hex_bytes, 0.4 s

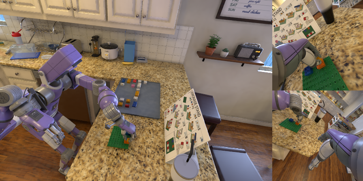R -336 537 383, 0 100 0, 96 0 -28, 96, tips 15 -12 123, 21 106 124, 4 106 125, -13 107 122. L 7 732 509, 0 100 -4, -99 0 12, 7, tips 15 -36 124, 23 -58 125, 7 -58 125, -11 -43 55. Base. Camera 782, 5 58 81, 100 -8 0

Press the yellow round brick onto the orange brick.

8008008008008008000008008008008008008008008008008008008007FF800858800800800FFF800800800800800800800800800800800800800800800
